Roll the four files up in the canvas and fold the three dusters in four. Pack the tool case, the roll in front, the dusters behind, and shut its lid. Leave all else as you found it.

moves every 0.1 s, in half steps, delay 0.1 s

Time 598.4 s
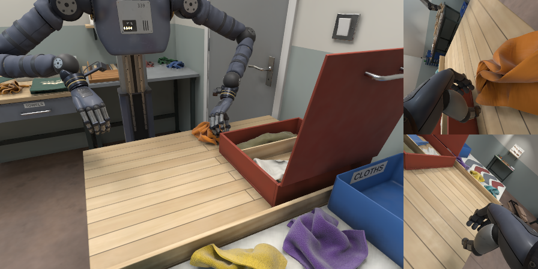C527 R419587432512599500568491427028t515525624i521568626m504568625r487569621l472570609e317544468 L522616474527590466578501563038t515480625i521427625m504426625r488426621l472424609e551534570

L505518494
L502510496
hold
L500500500
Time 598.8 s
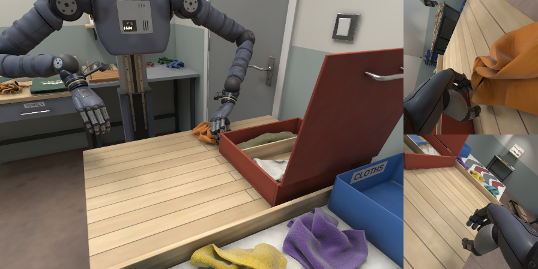C527 R419587432512599500568491427028t515525624i521568626m504568625r487569621l472570609e317544468 L522618473527590466578501563038t515480625i521427625m504426625r488426621l472424609e551535569

hold
Lt500495500i500504500m500504500r500504500l500504500
Lt500494500i500505500m500505500l500505500
Lt500494500m500505500r500504500l501505500
Lt500495500i500505500m500505500r500504500l501505500
Lt500495500i500505500m500505500r500504500l500505500
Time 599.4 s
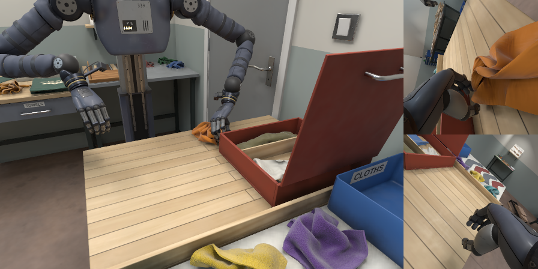C527 R419587432512599500568491427028t515525624i521568626m504568625r487569621l472570609e317544468 L522618473527590466578501563027t515474625i521432625m504431625r488430621l472429609e551535569

Lt500495500i500505500m500505500r500504500l500505500
Lt500495500i500505500m500505500r500504500l500505500
Lt500495500i500505500m500505500r500504500l500505500
Lt499495500i500505500m500505500r500504500l500505500
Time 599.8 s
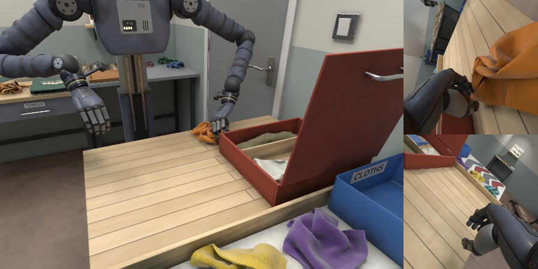C527 R419587432512599500568491427028t515525624i521568626m504568625r487569621l472570609e317544468 L522618473527590466578501563014t516468625i521439625m504438625r488436621l472436609e551535569

Lt499495500i500505500m500505500r500504500l500505500
Lt500495500i500505500m500505500r500504500l500505500
Lt500495500i500505500m500505500r500504500l500505500
Lt500495500i500506500m500505500r500504500l500505500
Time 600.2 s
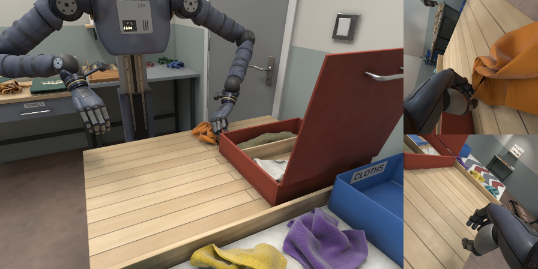C527 R419587432512599500568491427028t515525624i521568626m504568625r487569621l472570609e317544468 L522618473527590466578501563002t515462625i521444626m504444625r488441621l472443609e551535569

Lt500495500i500506500m500505500r500504500l500505500
Lt500493500i500507499m500506500r500504500l500505500
Lt500492499i500507498m500506499r500504500l500505500
Lt500494498i500506498m500502499r500507500
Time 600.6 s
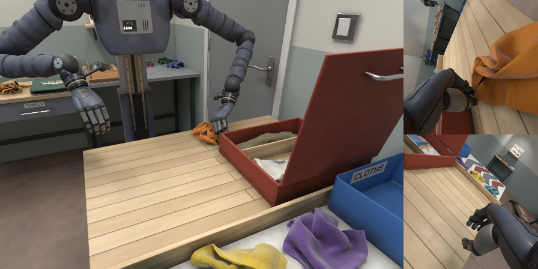C527 R419587432512599500568491427028t515525624i521568626m504568625r487569621l472570609e317544468 L522618473527590466578501563000t515462626i521447627m504447627r488445621l472448609e551535569

Lt502478493i498514495m501508497r500507500
Lt503465485i497521491m501512494r500506500
Lt505455478i497525488m501514493
hold
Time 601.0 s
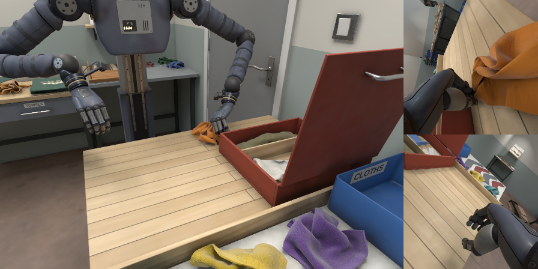C527 R419587432512599500568491427028t515525624i521568626m504568625r487569621l472570609e317544468 L522618473527590466578501563000t515461626i521448626m504449627r487452622l472451609e551535569

hold
Lt507464480
hold
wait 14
L498488504502496501500t506470484i497519491m501507495r500497501l499498500
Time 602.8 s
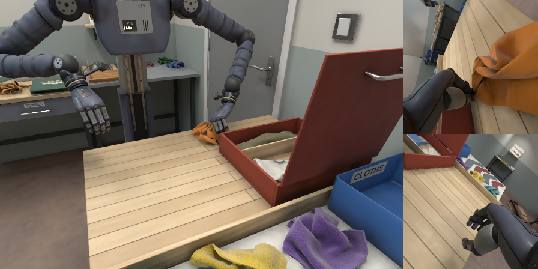C527 R419587432512599500568491427028t515525624i521568626m504568625r487569621l472570609e317544468 L522618473527590466578501563000t513453624i522448626m504451626r488453621l472451609e551535569

L496478507504490502500t504493496i499503498m500492501r499489501l498489502
L496470512504484505500t502520501i500482500m500479500r498473501l498477501
L497468514504480509500t502530501i499475500m500474500r499472500l500475500
L500472513507474513500t504534501i499475499r501480499
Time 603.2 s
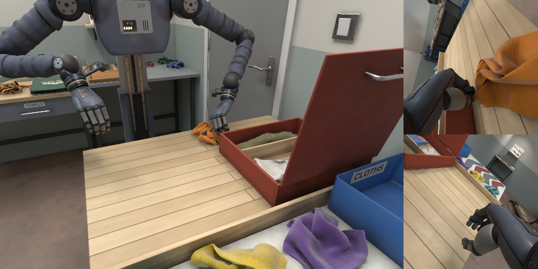C527 R419587432512599500568491427028t515525624i521568626m504568625r487569621l472570609e317544468 L522612476527592471571502571016t514466625i522435626m504433626r486431623l470431611e550533573

L502480510507472513500t501521499m500488499r502490499l501491499
L503484508506470514500t500508499i499495499l502494499
L502484510506470514500m500498500
L501484512507470513500
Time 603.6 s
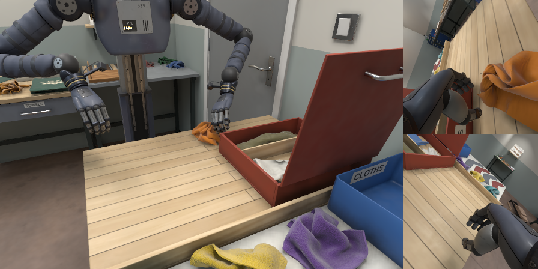C527 R419587432512599500568491427028t515525624i521568626m504568625r487569621l472570609e317544468 L522608478523595480555504583049t515485624i521421625m504422625r488421622l472421610e548534577

L502484513507472513500i500501500e494498515
L503484511506472514500e495496513
L504484509506470514500e493500514
L502486510505470512500
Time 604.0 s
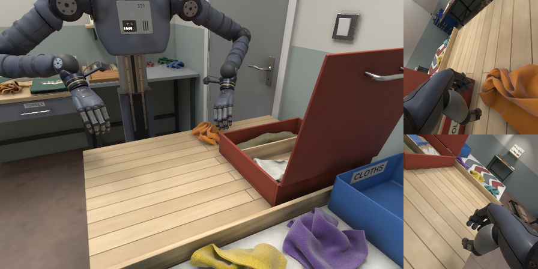C527 R419587432512599500568491427028t515525624i521568626m504568625r487569621l472570609e317544468 L522605481515598490533505594049t515485624i521422625m504421625r488421622l473419609e547533581

L504490509505470512500
L503492506502470513500
L504494505502470513500
L503496504501470512500
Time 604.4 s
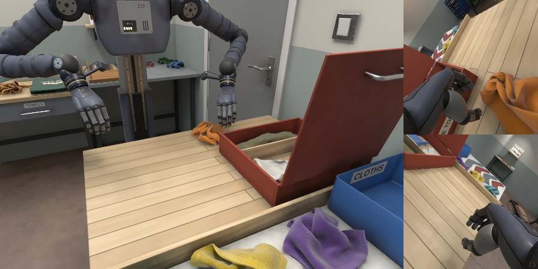C527 R419587432513599500568491427028t515525624i521568626m504568625r487569621l472570609e317544468 L522603483508600494513505599049t515485624i521422625m504421625r488421622l473419609e543536584

L502496505501470512500
L502498505502476510500
L503498504501484507500
L502500501501490503500
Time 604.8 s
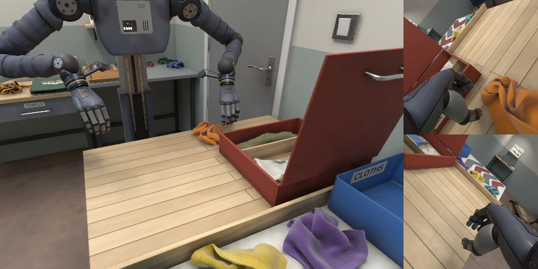C527 R419587432512599500568491427028t515525624i521568626m504568625r487569621l472570609e317544468 L523602484501600496493504600049t515485624i521422625m504421625r488421622l473419609e538540587

hold
L500500500500500500500
L500498500
hold
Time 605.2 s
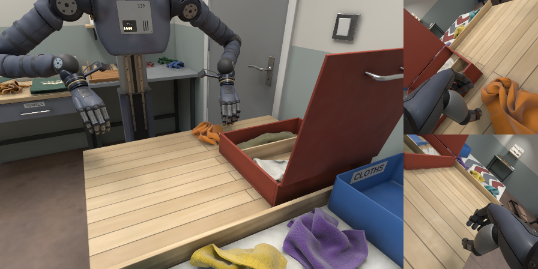C527 R419587432512599500568491427028t515525624i521568626m504568625r487569621l472570609e317544468 L523602484500600496491504599049t515485624i521422625m504421625r488421622l473419609e537541587

hold
hold
L501502494500496500500t500496500i500501500m500501500r500502500l500502500
L502506488500490500500t501488499i500506500m500503499
L503510481500484500500t500495500i500502500m500502500
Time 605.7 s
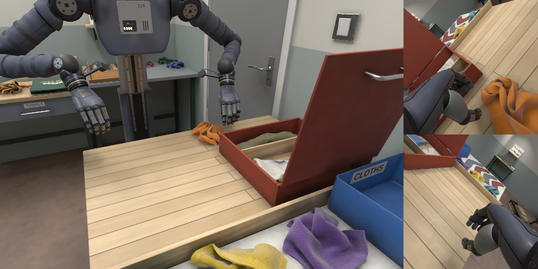C527 R419587432512599500568491427028t515525624i521568626m504568625r487569621l472570609e317544468 L523603483500600496487504599044t515482624i521423625m504422625r488422622l473421609e536544587

L503510477500480500500t501488498i500507499m500505499
L504510475498478499500t499505501i500498500m500500501
L504510475498476499500
L504512475500476500500m500498500
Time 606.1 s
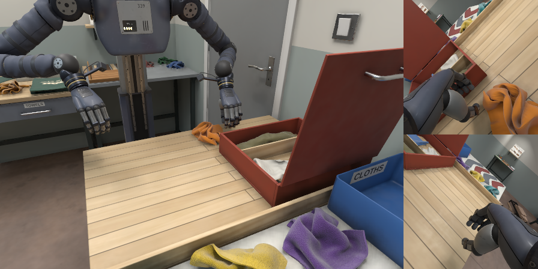C527 R419587432512599500568491427028t515525624i521568626m504568625r487569621l472570609e317544468 L524605478501600496474504596036t515477624i521426625m504425625r488423622l473421609e528554583

L503516477500478500500
L503520481498486499500
L501524489498494499500
L502528496500498500500
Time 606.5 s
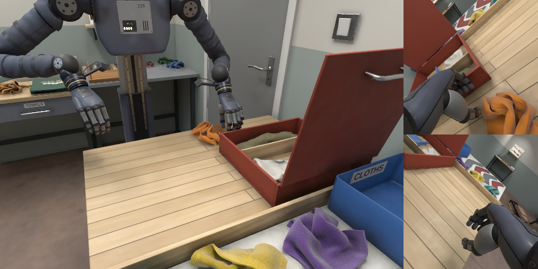C527 R419587432513599500568491427028t515525624i521568626m504568625r487569621l472570609e317544468 L525608474502600495461505592041t515482625i521424625m504428624r488423622l473421609e522561579

L503536499m500495501
L503536499m500493502
L502538501m500492502
L502544505m500492501
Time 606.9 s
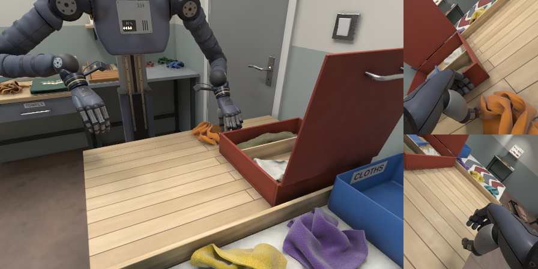C527 R418587433513599500568491427028t515525624i521568626m504568625r487569621l472570609e317544468 L524612474503600492461509591042t515482625i521424625m504426625r488423622l473421609e518562581

L503546504
L501524503m500499499
L498514504
L499508502
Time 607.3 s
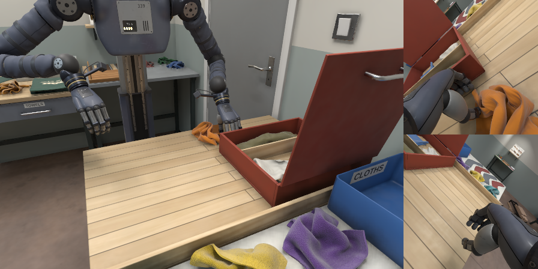C527 R419587432512599500568491427028t515525624i521568626m504568625r487569621l472570609e317544468 L524619476502600494461506592044t514482625i521424625m504422626r488423622l473421609e517563581

L500504500502500501500m500501500
Lt501500500
Lm500501500
hold
hold
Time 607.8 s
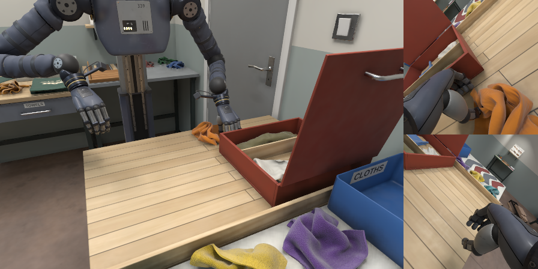C527 R419587432512599500568491427028t515525624i521568626m504568625r487569621l472570609e317544468 L524620476502600496461505592044t515483625i521424625m504423625r488423622l473421609e517563581

hold
hold
L500502500
Lt500500499
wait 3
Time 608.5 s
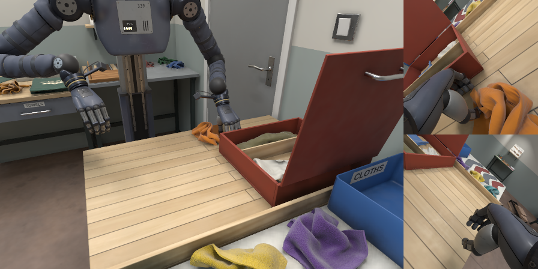C527 R419587432512599500568491427028t515525624i521568626m504568625r487569621l472570609e317544468 L524621476502600495461505592044t515483624i521424625m504423625r488423622l473421609e517563581

hold
L500502500502500501500t500500501
L498504499505500503500
L499504497508500502500
L500504500508500502500
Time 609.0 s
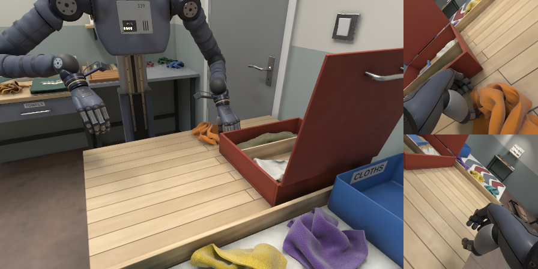C527 R419587432512599500568491427028t515525624i521568626m504568625r487569621l472570609e317544468 L523621476500600499461501592044t515482624i521424625m504424625r488423622l473421609e518563579

L500504500505500503500
hold
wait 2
Lt500495500i500505500m500505500r500505500l500505500
L500504500
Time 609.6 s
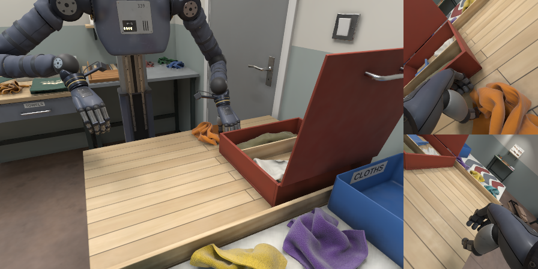C527 R419587432513599500568491427028t515525624i521568626m504568625r487569621l472570609e317544468 L523621476499600501461499592043t515482625i521424625m504424625r488423622l473421609e519564578

Lr500505500l500505500
Lt501495500i500504500m500505500r500505500l500505500
L500506500t501495500i500504500m500505500r500505500l500505500
Lt501494500i500504500m500505500r500505500l500505500
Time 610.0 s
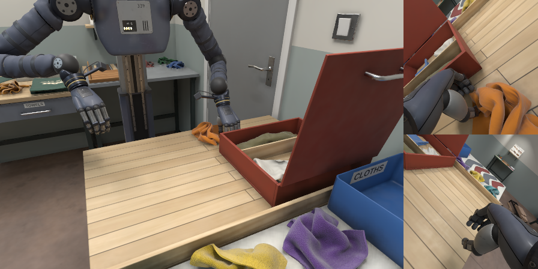C527 R419587432513599500568491427028t515525624i521568626m504568625r487569621l472570609e317544468 L523621476499600501461499592033t514479625i521430625m504432625r488431622l473429609e519564578

Lt501494500i500504500m500505500r500505500l500505500
L502504501t501493499i500504500m500505500r500505500l500505500
Lt501493499i500504500m500505500r500505500l500505500
Lt501493499i500505500m500505500r500505500l500505500
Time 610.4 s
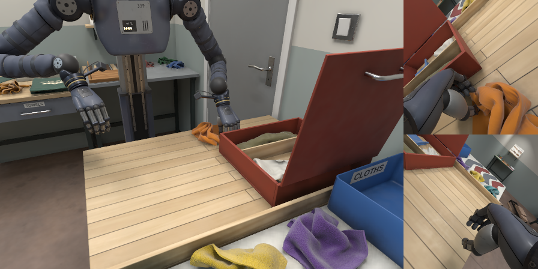C527 R419587432513599500568491427028t515525624i521568626m504568625r487569621l472570609e317544468 L523621476499600501461498592024t515474625i521435625m504437625r488436622l472434609e519564578

Lt500495500i500505500m500505500r500505500l500505500
L500506500t500496500i500505500m500505500r500505500l500505500
Lt500496500i500505500m500505500r500506500l500505500
Lt500494500i500505500m500505500r500506500l500505500
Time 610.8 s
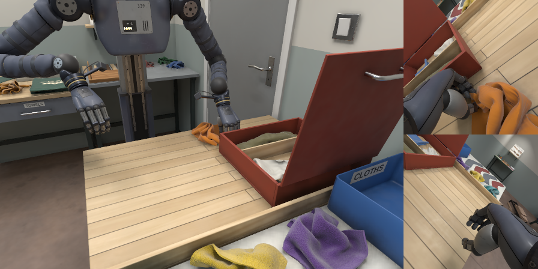C527 R419587433513599500568491427028t515525624i521568626m504568625r487569621l472570609e317544468 L523621476499600501461499592014t514471625i521440625m504443625r488442622l472440609e519564578

L502504501i500505500m500505500r500506500l500505500
Lt501493500i500506500m500505500r500506500l500505500
Lt501493500i500506500m500505500r500506500l500505500
Lt501492499i500507499m500505499l500505500
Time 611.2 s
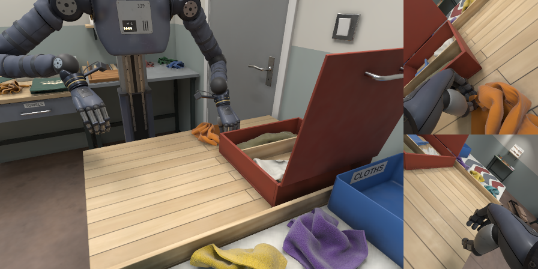C527 R419587432513599500568491427028t515525624i521568626m504568625r487569621l472570609e317544468 L523621476499600501461499592005t514467625i521445626m504449626r488449622l472447609e519564578

Lt501497499i500507498
Lt501488497i499507498
Lt503474491i499513495m500506497
Lt505462482i498519491m501509495
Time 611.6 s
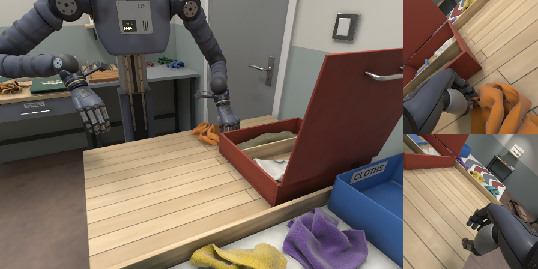C527 R419587432513599500568491427028t515525624i521568626m504568625r487569621l472570609e317544468 L523621476499600501461499592000t514464625i521449626m504451626r488453622l472451609e519564578

Lt506460480i497521490m501511494
L500506500t506463480
hold
hold
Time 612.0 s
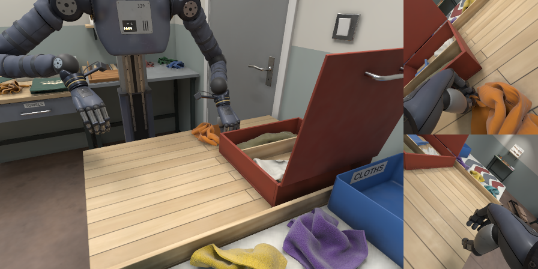C527 R419587432513599500568491427028t515525624i521568626m504568625r487569621l472570609e317544468 L523621476499600501461499592000t514459624i523448626m507451625r488453622l472451609e519564578

L501506503
hold
hold
Lt506466482
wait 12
R502500496501502498500t500491500i500509500m500509500r500509500l500509500 L499492502
R503500495505502496500t500490500i500510500m500510500r500510500l500510500 L497476501
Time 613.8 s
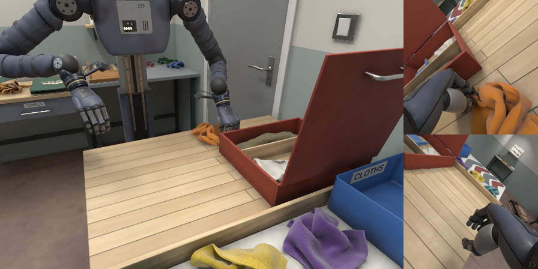C527 R419587432513599500568491427030t515524624i521569626m504569625r487570621l472572609e317544468 L523621476499600501461499592000t514458624i523448626m507451626r488453622l472451609e519563578

R505500494509502491500 L496456498498500499500
R505502491511502488500 L493442496
R506502489512504486500 L487436495
R506502489515504485500 L481436492
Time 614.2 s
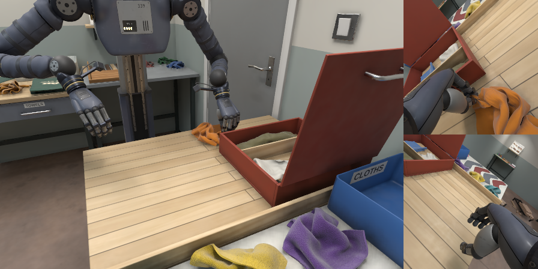C527 R421588431522597509565492425047t515516624i521578626m504578625r487578621l472580609e316543468 L521608475500600500460500592000t514458624i523448626m507451626r488453622l472451609e521562578

R506500489515504485500 L481438490
R507502488515504485500 L480440487
R506502489515504485500 L479440489
R506502489515506485500 L477438488
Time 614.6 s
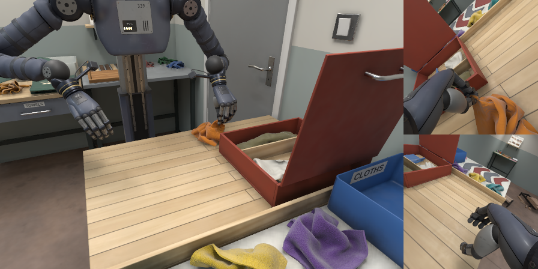C527 R422588429533593518562493422047t515516624i521578626m504578625r487578621l472580609e316541467 L517594473500600500460500592000t514458624i523448626m507451626r488453622l472451609e522564574

R507502490514506487500 L476440485
R507504490514504487500 L475442482
R506504492512504486500 L474444482500500500500
R506504492512504486500 L471446478498500499500
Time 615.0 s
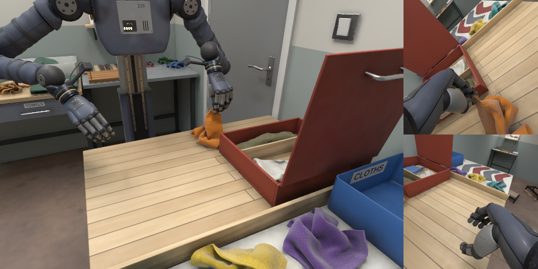C527 R424588427542587525559495420047t515516624i521578626m504578625r487578621l472580609e316541466 L512583470500600500460500592000t514458624i523448626m507451626r488453622l472451609e523567563

R506504492512504486500 L468448474
R506504492509504487500 L467450473498498499500
R506504492509506487500 L467450473498498499500
R506504492511506488500 L467452473498498499500
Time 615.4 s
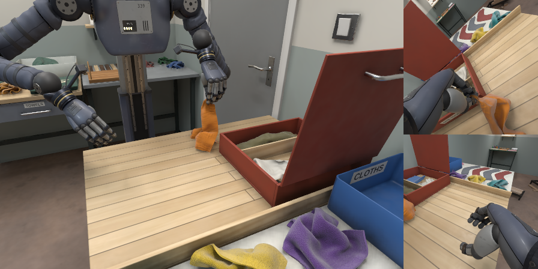C527 R426589426551580530556496417047t515516624i521578626m504578625r487578621l472580609e316541466 L505572464501600498459502591000t514458624i523448626m507451626r488453622l472451609e521571548

R505504494511504488500 L468452472
R505502494509504487500 L468452472498500499500
R505504494508504489500 L472458476498500499500
R505504496507504490500 L474462480498500499500e508482438
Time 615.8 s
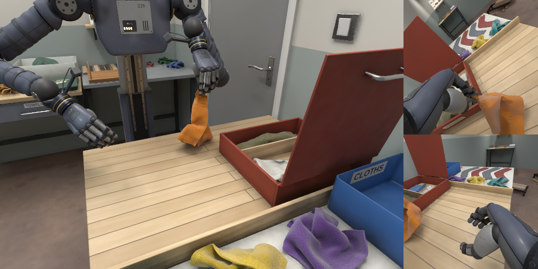C527 R428589424560572535553497415047t515516624i521578626m504578625r487578621l472580609e316541465 L497562458502600497459503591000t514458624i523448626m507451626r488453622l472451609e518571530

R505502496507504490500 L474464480497500501500e585430437
R505502494508504489500 L474462477e629384423
R508504493509504487500 L476460474500498500500e611370414
R507506490509506487500 L474456468498498499500e567380416
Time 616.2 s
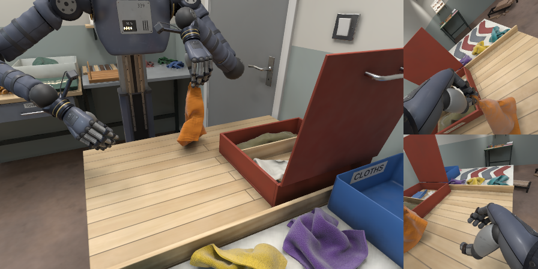C527 R430590423567564537550498413047t515516624i521578626m504578625r487578621l472580609e317542465 L492553452503600495458505591000t514458624i523448626m507451626r488453622l472451609e538551514

R507506490510506485500 L470454466e536398424
R506504492511506483500 L467452464497500501500e513414428
R509504491509506482500 L469454465e498428436
R511506492509508482500 L471454464497500501500e492432442
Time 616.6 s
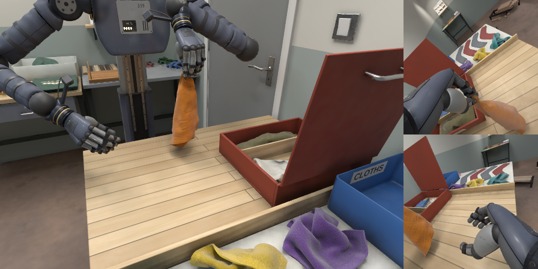C527 R432590421576552538545499411047t515516624i521578626m504578625r487578621l472580609e320547467 L485543444503600494458507590000t514458624i523448626m507451626r488453622l472451609e542532498

R511506492511506483500 L472456463e489430447
R506506492509504487500 L477464467498500499500e495434459
R504504493506504489500 L483472477e496448473
R503502499 L490484488e496472486
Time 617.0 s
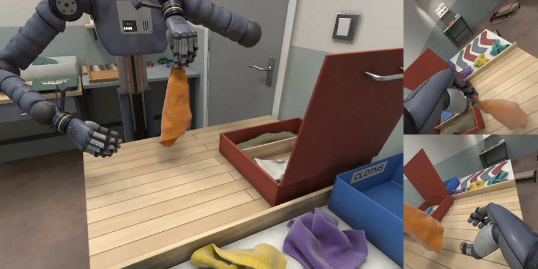C527 R433591419582543539542500409047t515516624i521578626m504578625r487578621l472580609e324554472 L481536438504600493458508590000t514458624i523448626m507451626r488453622l472451609e541518489

Le500488496
hold
hold
hold
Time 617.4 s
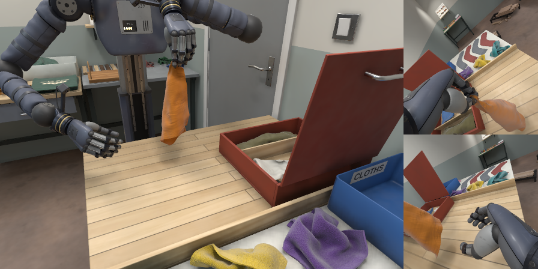C527 R434591420582543538542500409047t515516624i521578626m504578625r487578621l472580609e324554472 L481536438504600493458508590000t514458624i523448626m507451626r488453622l472451609e541517489

hold
hold
hold
hold
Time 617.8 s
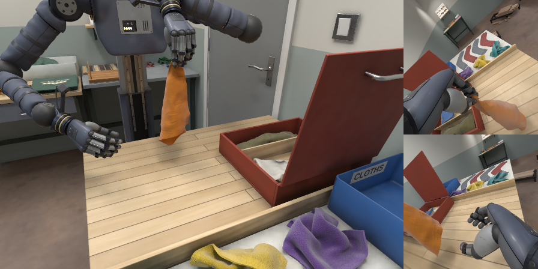C527 R433591420582543538542500409047t515516624i521578626m504578625r487578621l472580609e324554472 L481536438504600493458508590000t514458624i523448626m507451626r488453622l472451609e541517489

hold
hold
hold
hold
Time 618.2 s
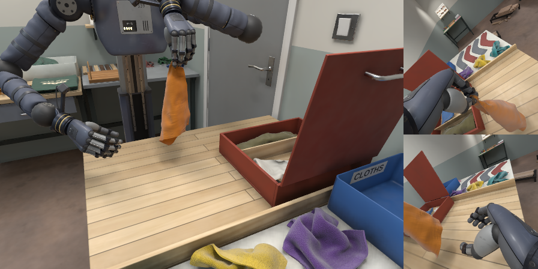C527 R433591420582543538542500409047t515516624i521578626m504578625r487578621l472580609e324554472 L481536438504600493458508590000t514458624i523448626m507451626r488453622l472451609e541517489

hold
hold
hold
hold
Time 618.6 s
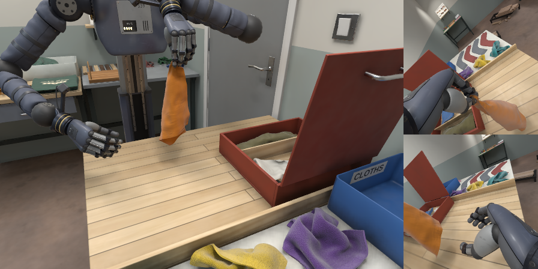C527 R433591420582543538542500409047t515516624i521578626m504578625r487578621l472580609e324554472 L481536438504600493458508590000t514458624i523448626m507451626r488453622l472451609e541517489

hold
hold
hold
hold
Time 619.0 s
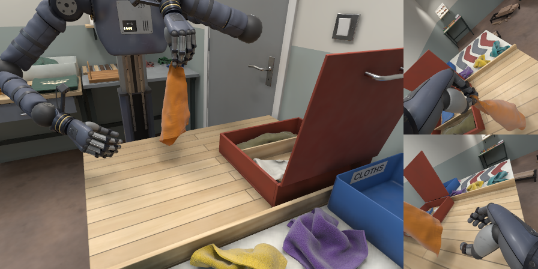C527 R433591420582543538542500409047t515516624i521578626m504578625r487578621l472580609e324554472 L481536438504600493458508590000t514458624i523448626m507451626r488453622l472451609e541517489

hold
hold
hold
hold
